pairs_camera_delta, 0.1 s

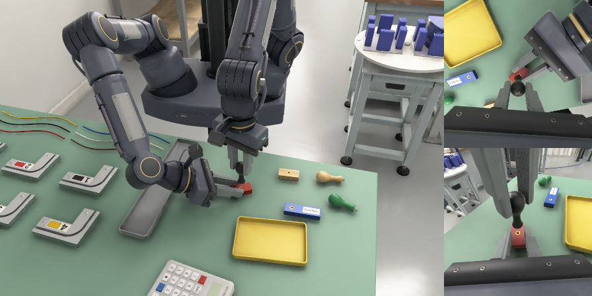R 32 94 857, 87 20 44, 23 64 -74, 24. L 42 41 811, 5 75 66, -79 -37 48, 26. Camera 658, -5 -75 -66

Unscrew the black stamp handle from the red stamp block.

R: position x=+1 y=+1 z=+0 rotation rx=+0.0 ry=+0.0 rz=+0.1 grip=+22 | L: position x=+1 y=-8 z=-24 rotation rx=-0.9 ry=+0.3 rz=+3.5 grip=-26
